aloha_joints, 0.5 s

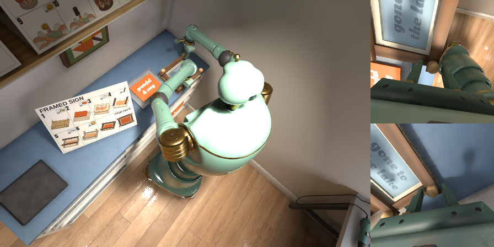R joints 71 20 -62 33 90 -95 -45, 619 -300 836, 0 0 -100, 100 -10 0, 46. L joints 61 -15 -78 61 85 -109 31, 413 -133 835, 0 0 -100, -97 -25 0, 46. Torso joints 349. Base. Camera -36 485 1986, 18 -39 -90, -54 -80 24
[1.058, -0.258, -1.359, 1.062, 1.484, -1.911, 0.549, 0.42, 1.233, 0.347, -1.086, 0.584, 1.577, -1.665, -0.792, 0.41, 0.349, 0.000, 0.000, 0.000]

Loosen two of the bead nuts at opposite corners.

[1.077, -0.259, -1.381, 1.064, 1.502, -1.899, -0.543, 0.42, 1.244, 0.356, -1.121, 0.596, 1.607, -1.663, 0.320, 0.41, 0.348, 0.000, 0.000, 0.000]
